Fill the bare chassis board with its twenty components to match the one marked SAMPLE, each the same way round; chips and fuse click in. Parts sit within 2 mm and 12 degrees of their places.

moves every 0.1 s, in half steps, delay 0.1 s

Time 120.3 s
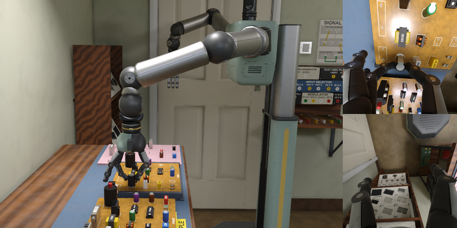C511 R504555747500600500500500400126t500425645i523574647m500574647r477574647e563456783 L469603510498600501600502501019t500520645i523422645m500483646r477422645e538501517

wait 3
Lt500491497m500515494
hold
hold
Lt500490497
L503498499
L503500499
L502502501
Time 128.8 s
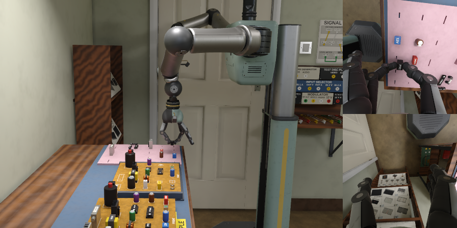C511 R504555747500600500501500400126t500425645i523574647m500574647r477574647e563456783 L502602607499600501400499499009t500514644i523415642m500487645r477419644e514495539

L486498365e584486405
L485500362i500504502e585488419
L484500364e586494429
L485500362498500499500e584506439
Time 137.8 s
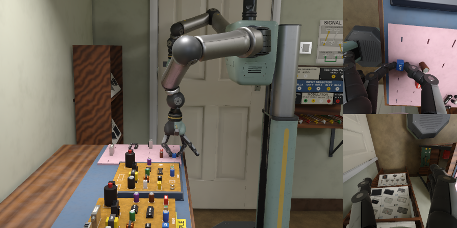C511 R504555747500600500500500400126t500425645i523574647m500574647r477574647e563456783 L505613602499600501400499500011t500516644i523405635m500487646r477409639e514504538

L501476492i500507505m500514494r500501501
L501456481i500507504
L501444458i500507504
L499440427
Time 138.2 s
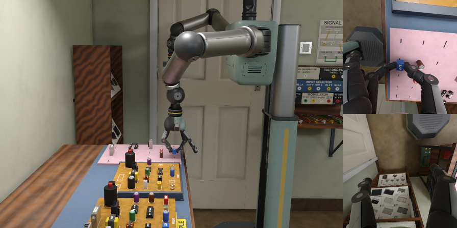C511 R504556747500600500500500400126t500425645i523574647m500574647r477574647e563456783 L505605598499600501400499500011t500516644i523414641m500487646r477411640e518499533

L499448399i500506503
L498468384e590474424
L498482373499500497500i500505502
L497494375
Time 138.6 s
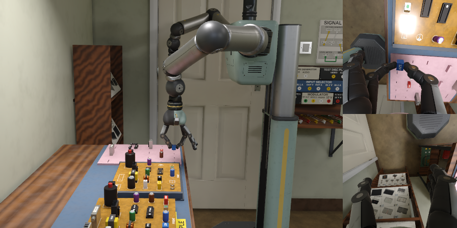C511 R504555747500600500501500400126t500425645i523574647m500574647r477574647e563456783 L504597573500600501400500500011t500516644i523419644m500487646r477411640e538493516

L499500376i500503501
L497498375
L498500373500500500500
L499502376
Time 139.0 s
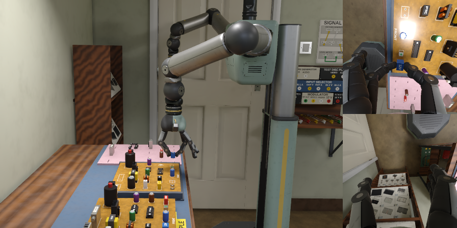C511 R504555747500600500500500400126t500425645i523574647m500574647r477574647e563456783 L503597546500600501400500500011t500516644i523422645m500487646r477411640e558495507

L500510391
L499524410
L499534438
L501536468
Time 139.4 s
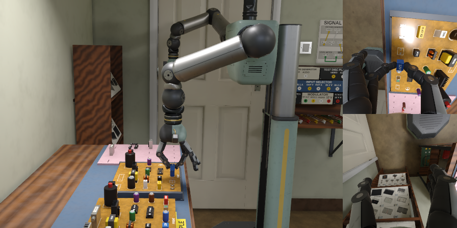C511 R504555747500600500500500400126t500425645i523574647m500574647r477574647e563456783 L502602526500600502400500500011t500516644i523422645m500487646r477411640e565497505

L502532490
L500518500
L502506501
L502500501
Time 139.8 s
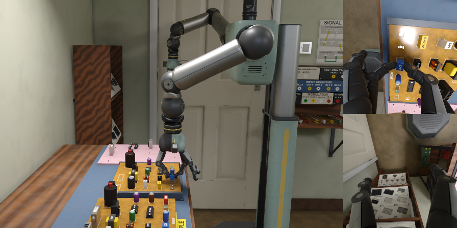C511 R504555747500600500501500400126t500425645i523574647m500574647r477574647e563456783 L502607524500600501400500500011t500516644i523422645m500487646r477411640e563498505

hold
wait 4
L501498503
hold
hold
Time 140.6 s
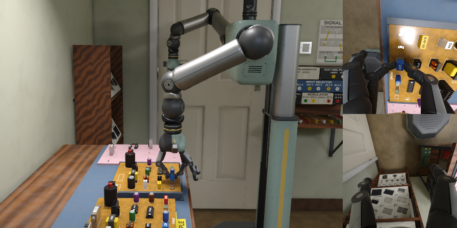C511 R504555747500600500500500400126t500425645i523574647m500574647r477574647e563456783 L502607524500600501400500500011t500516644i523422645m500487646r477411640e563498506

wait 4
L504498500
hold
L504500501
L502504501
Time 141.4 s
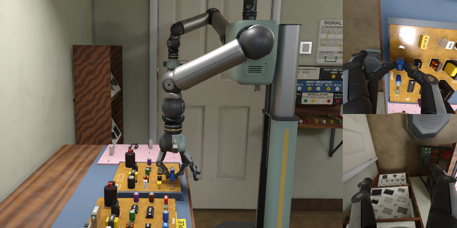C511 R504555747500600500500500400126t500425645i523574647m500574647r477574647e563456783 L502607524500600501400500500011t500516644i523422645m500487646r477411640e564498505

L502506501
L502504501
L502502501
L502502501
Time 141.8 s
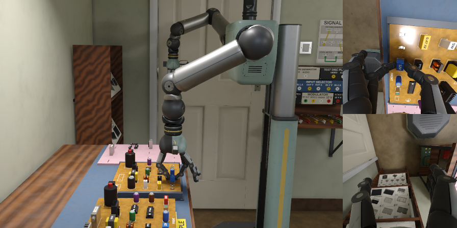C511 R504555747500600500500500400126t500425645i523574647m500574647r477574647e563456783 L502609524500600501400500500011t500516644i523422645m500487646r477411640e563498506

hold
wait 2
L502500501t500495498m500507497
Lt500501500m500501500
L502500501m500499500
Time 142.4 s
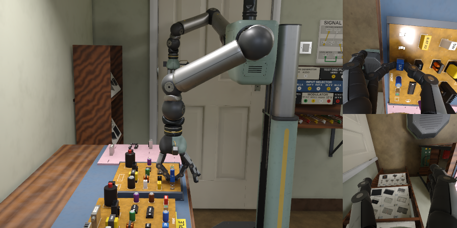C511 R504555747500600500500500400126t500425645i523574647m500574647r477574647e563456783 L502609524500600501400500500012t500516644i523422645m500487646r477411640e563498506

Lt500501500
L502498501t500501500m500499500
L502496501t500501500i500498499m500499500
L502490501t500503500m500497500
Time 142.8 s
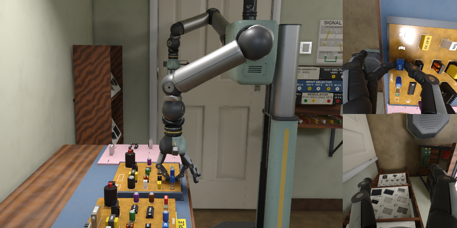C511 R504555747500600500500500400126t500425645i523574647m500574647r477574647e563456783 L502609524500600501400500500015t500518644i523422645m500485646r477411640e563498506

L501482503t500502500m500498500
L499464515i500491495m500498500r500494496
L497448531t500501500i500484491m500498500
L494446564r500490492
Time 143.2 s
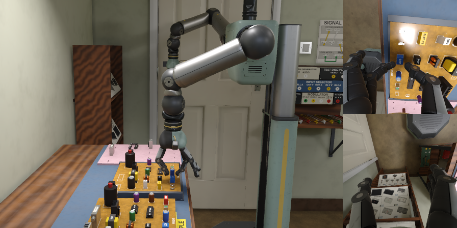C511 R504555747500600500500500400126t500425645i523574647m500574647r477574647e563456783 L502602528500600501400500500020t500520645i523413640m500482646r477408638e564497505

L489452594i500489493
L486470612i500491493r500493494
Re499500497 L485486622i500493494r500493494e417488529
L485496629i500495496r500493494e405490537
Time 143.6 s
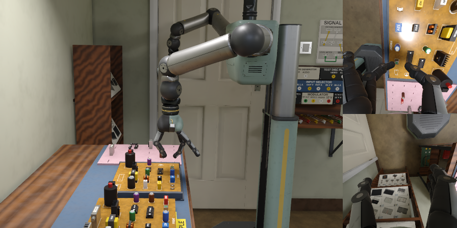C511 R504555747500600500500500400126t500425645i523574647m500574647r477574647e563456783 L499595551500600501400500500021t500520645i523400631m500481646r477403634e552495509

L485498627r500493494e400494551
L487498627t500501500r500496496e400496557
L485498627e400500570
L485500627e403506579
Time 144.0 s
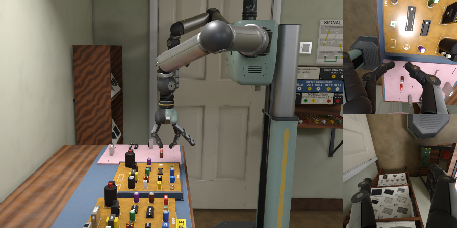C511 R504555747500600500501500400126t500425645i523574647m500574647r477574647e563456783 L496595579500600501400500500022t500521645i523397629m500481646r477398630e530494522

L485500627e407504589
L487512623
L487524617
L489542594
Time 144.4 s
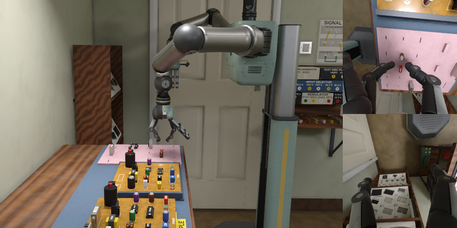C511 R504555747500600500500500400126t500425645i523574647m500574647r477574647e563456783 L492598607501600500400501500022t500521645i523397629m500481646r477397629e511497542

L493556566501500503500
L498562535
L501556513
L502538501
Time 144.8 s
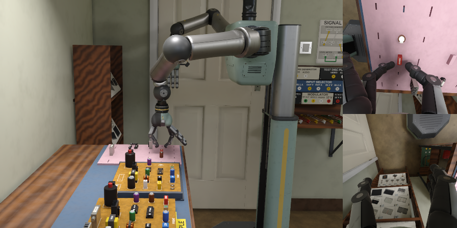C511 R504556747500600500501500400126t500425645i523574647m500574647r477574647e563456783 L491611617500600501400500500022t500521645i523397629m500481646r477397629e506506552

L503520497
hold
hold
hold
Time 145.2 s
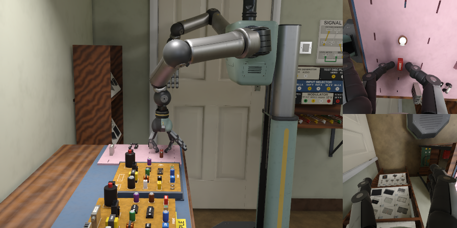C511 R504555747500600500500500400126t500425645i523574647m500574647r477574647e563456783 L491613616500600501400500500022t500521645i523397629m500481646r477397629e506507552

hold
hold
L501500496
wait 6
Lt500497500m500503500
Lt500496500m500504500
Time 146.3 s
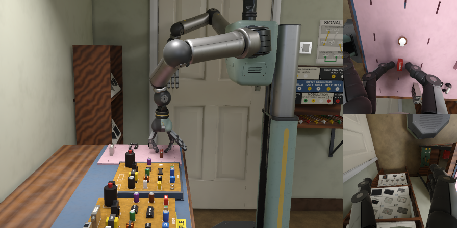C511 R504555747500600500500500400126t500425645i523574647m500574647r477574647e563456783 L491614616500600501400500500021t500521645i523397629m500482646r477397629e507507552

Lm500504500
Lt500496500m500504500
Lt500496500m500504500
Lt500496500m500504500
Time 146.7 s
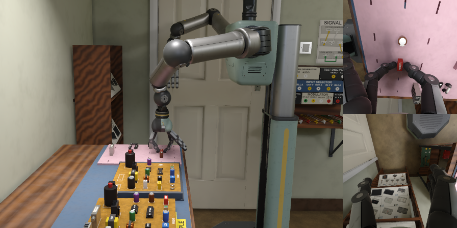C511 R504555747500600500500500400126t500425645i523574647m500574647r477574647e563456783 L491614616500600501400500500012t500516645i523397629m500487646r477397629e507507552

Lt500501500m500501500
Lt500497499i500501501m500506498r500502502
Lt500493497i500504504m500512495r500504504
Lt500490496i500506505m500515493r500506505
L501496498i500507506r500506505
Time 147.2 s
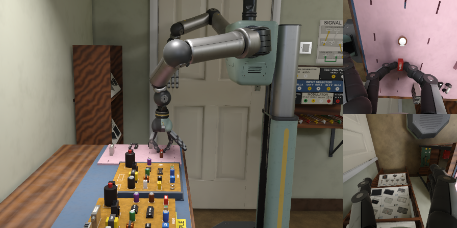C511 R504555747500600500500500400126t500425645i523574647m500574647r477574647e563456783 L491614616500600501400500500008t500515644i523400631m500489646r477399631e507507552

L501490498t500490496i500506505r500506505
L503478491i500506505r500506505
L506462479i500506504r500507505e507472481
L511456453e520466458
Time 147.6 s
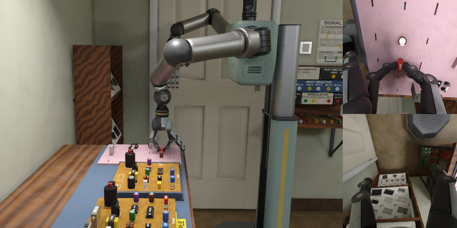C511 R504556747500600500500500400126t500425645i523574647m500574647r477574647e563456783 L491610615500600501400500500007t500514644i523407637m500489646r477407637e507504550

L519456420i500504502e541468430
L525468396i500505503r500504502e558472413
L527482382501500498500i500506503r500504502
L529494374i500506503r500504502
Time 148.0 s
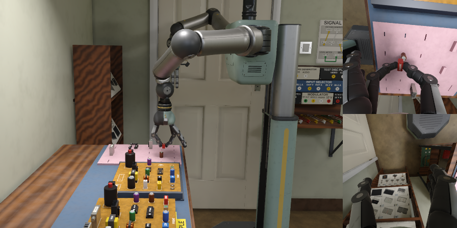C511 R504556747501600500500500400126t500425645i523574647m500574647r477574647e564457783 L495603597499600501400499500007t500514644i523414641m500489646r477413641e520498531

L527496376r500505502
L530506385i500504502r500505502
L524510406i500504502r500505502e570496454
L515516435
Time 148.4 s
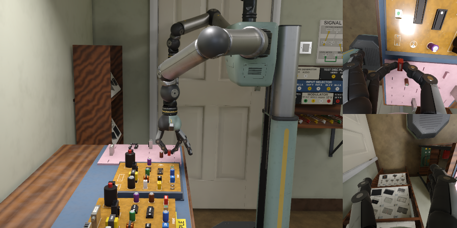C511 R504555747500600500501500400126t500425645i523574647m500574647r477574647e563456783 L501603571500600502400500500007t500514644i523419644m500489646r477419644e540497515

L507520464
L506518485
L503510497
L502504501
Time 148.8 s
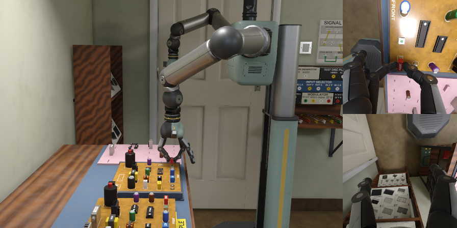C511 R504555747501600500500500400126t500425645i523574647m500574647r477574647e563456783 L502607564500600501400500500007t500514644i523421645m500489646r477421644e543498513

hold
hold
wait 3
L501498503
hold
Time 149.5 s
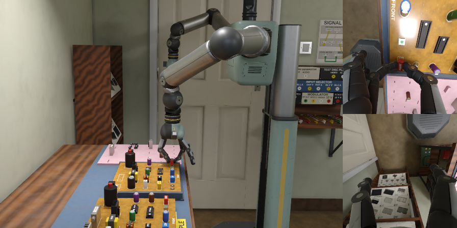C511 R504555747500600500500500400126t500425645i523574647m500574647r477574647e563456783 L502607564500600501400500500007t500514644i523421645m500489646r477421644e543498514

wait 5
L503498499
L503500499500498500500
L503502499
L503504499
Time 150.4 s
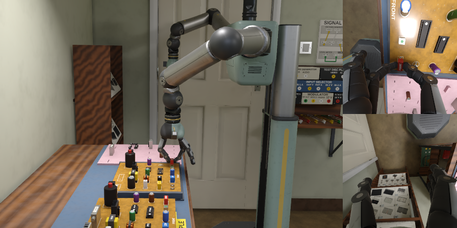C511 R504555747500600500500500400126t500425645i523574647m500574647r477574647e563456783 L502607564500600501400500499007t500514644i523421645m500489646r477421644e543499514

L503504499
L502506501
hold
L503502499
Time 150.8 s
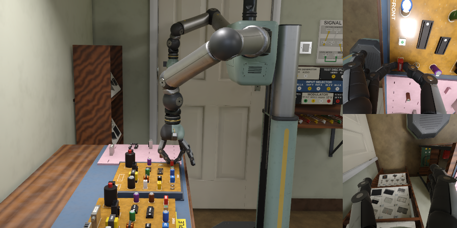C511 R504555747500600500500500400126t500425645i523574647m500574647r477574647e563456783 L502609564500600501400500499007t500514644i523421645m500489646r477421644e542499514

hold
hold
hold
L502500501t500495498m500507497
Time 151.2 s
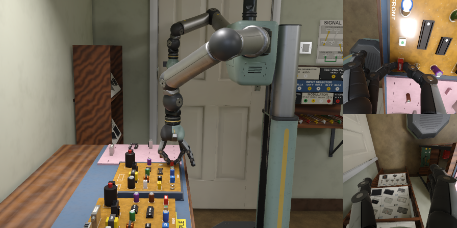C511 R504555747500600500500500400126t500425645i523574647m500574647r477574647e563456783 L502609564500600501400500499007t500514644i523421645m500489646r477421644e542499514

L502502501t500499500m500501500
Lt500501500m500499500
hold
Lt500501500
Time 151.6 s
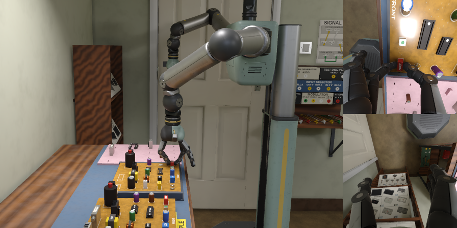C511 R504555747500600500500500400126t500425645i523574647m500574647r477574647e563456783 L502609564500600501400500499010t500515644i523421645m500487646r477421644e542499514

L502496501t500501500m500499500
L502490501t500505500i500498499m500495500r500498499
L501482503t500509500i500488493m500492500r500489494
L497464514t500506500i500486492r500486492
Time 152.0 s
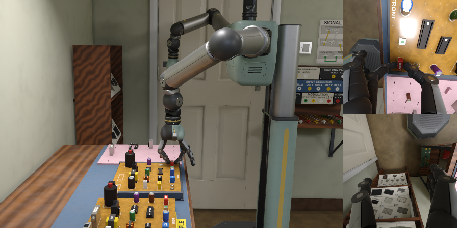C511 R504555747500600500500500400126t500425645i523574647m500574647r477574647e563456783 L502607564500600501400500499018t500519644i523418643m500483646r477418643e543499514

L490446533i500486492r500486492
L480444565i500488491r500489493
L473456597i500491493r500491493
L466478615i500493494r500494495e400486574
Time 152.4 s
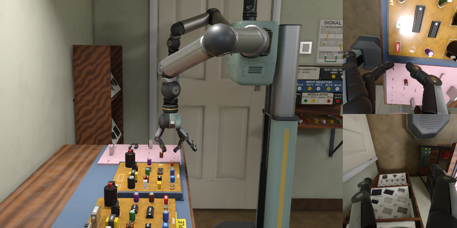C511 R504555747500600500500500400126t500425645i523574647m500574647r477574647e563456783 L498596578500600501400500499025t500523644i523402633m500479646r477402633e533495520

L466506615
L471532602499500502500r500498498
L482552579
L490560545
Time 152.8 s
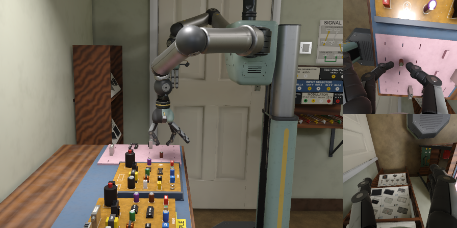C511 R503556748500600500501500400126t500425645i523574647m500574647r477574647e563456783 L492603600500600500400500499026t500523644i523398629m500479646r477398630e515499538

L496558516r500499499
L501542503
L503522499
hold
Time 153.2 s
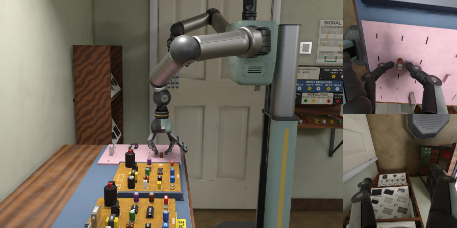C511 R504555747500600500501500400126t500425645i523574647m500574647r477574647e563456783 L491612602500600501400500499026t500523644i523398629m500479646r477398629e513505541

hold
hold
L501500498
hold
hold
L503498499
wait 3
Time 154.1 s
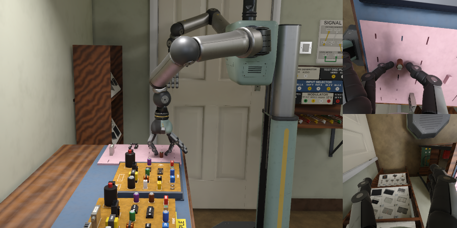C511 R504555747500600500500500400126t500425645i523574647m500574647r477574647e563456783 L491612602500600501400500499026t500523644i523398629m500479646r477398629e513505541

hold
hold
L503500497
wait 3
Lt500498500m500503500
Lt500496500m500504500
hold
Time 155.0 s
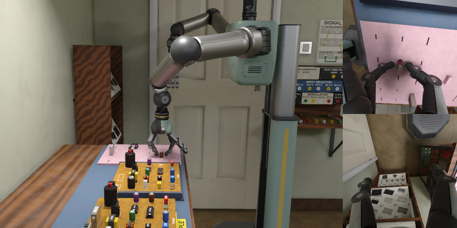C511 R504555747500600500500500400126t500425645i523574647m500574647r477574647e563456783 L491612602500600501400500499022t500521644i523398629m500481646r477398629e513505541

Lt500496500m500504500
Lt500496500m500504500
Lt500496500m500504500
Lt500496500m500503500
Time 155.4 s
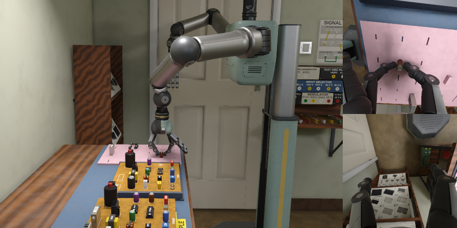C511 R504555747500600500500500400126t500425645i523574647m500574647r477574647e563456783 L491612602500600501400500499014t500517645i523398629m500485646r477398629e513505541

Lt500498499m500504498r500500501
L501498498t500494497i500505504m500512495r500505504
Lt500489495i500506505m500519491r500506505
L501496498t500488495i500506505r500508507
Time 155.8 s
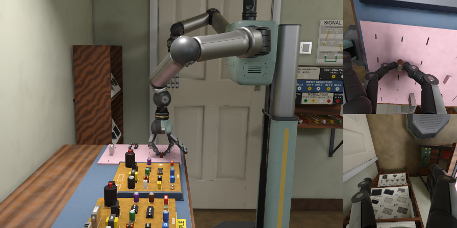C511 R504555747500600500500500400126t500425645i523574647m500574647r477574647e563456783 L491612602500600501400500499011t500516644i523401632m500487646r477403634e513505541

L503490499i500506505m500519492r500505504
L503476492i500506505r500504503
L502458482i500507505m500518492e507468486
L501446458i500507504r500503502e524460464
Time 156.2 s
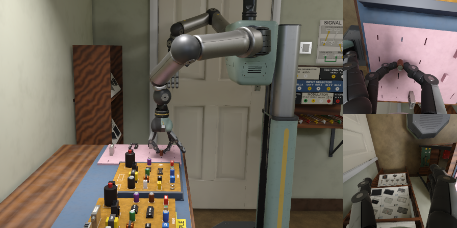C511 R504556747500600500500500400126t500425645i523574647m500574647r477574647e563456783 L491607600499600501400499499010t500516644i523408638m500488646r477409639e514501539

L502444424
L503460399501500498500i500505503
L504480384i500507504r500501501
L504500391
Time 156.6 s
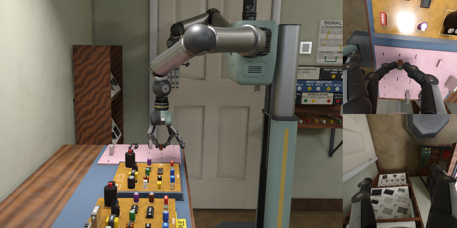C511 R504555747500600500500500400126t500425645i523574647m500574647r477574647e563456783 L491599580500600501400500499010t500516644i523416642m500488646r477411640e528496524

L502516409499500497500
L501524439
L501528468e506506496
L502524490
